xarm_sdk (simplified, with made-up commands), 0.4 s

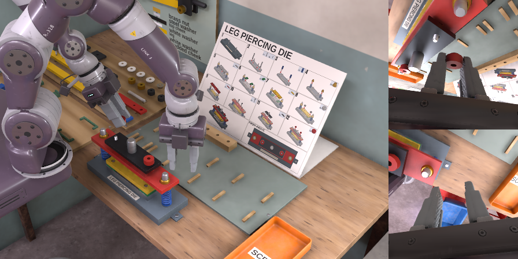R 289 -397 172, -1 0 -100, 58 -81 0, 36. L 310 -147 158, 24 -40 -89, 86 51 1, 25. Base. Camera -305 -1026 934, 56 56 -61, 70 -71 0
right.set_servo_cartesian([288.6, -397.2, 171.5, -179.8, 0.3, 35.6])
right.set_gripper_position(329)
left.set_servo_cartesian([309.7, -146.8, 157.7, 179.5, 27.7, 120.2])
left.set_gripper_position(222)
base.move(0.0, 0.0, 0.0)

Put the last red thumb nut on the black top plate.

right.set_servo_cartesian([288.3, -397.1, 171.7, -179.9, 0.2, 35.6])
left.set_servo_cartesian([277.7, -157.8, 153.1, 180.1, 31.6, 118.6])
left.set_gripper_position(0)
